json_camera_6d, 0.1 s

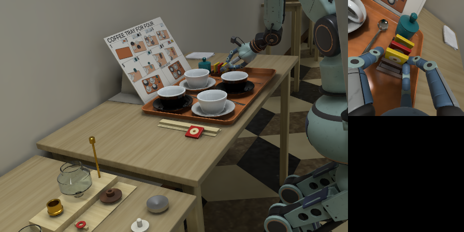R 250 -230 1646, -60 41 68, 56 -40 73, 38, tips 0 -61 146, 10 5 147, -8 5 146. Base. Camera 1305, -11 -90 -41
{"arm": {"position": [0.250, -0.230, 1.646], "rotation": [-0.570, -0.821, -0.014, 0.556, -0.398, 0.729], "gripper": 0.038, "thumb": [0.000, -0.061, 0.146], "index": [0.010, 0.005, 0.147], "middle": [-0.008, 0.005, 0.146]}, "base": [0.000, 0.000, 0.000]}

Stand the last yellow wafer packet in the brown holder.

{"arm": {"position": [0.250, -0.230, 1.646], "rotation": [-0.570, -0.821, -0.013, 0.556, -0.398, 0.730], "gripper": 0.037, "thumb": [0.000, -0.060, 0.147], "index": [0.007, 0.005, 0.146], "middle": [-0.010, 0.004, 0.147]}, "base": [0.000, 0.000, 0.000]}
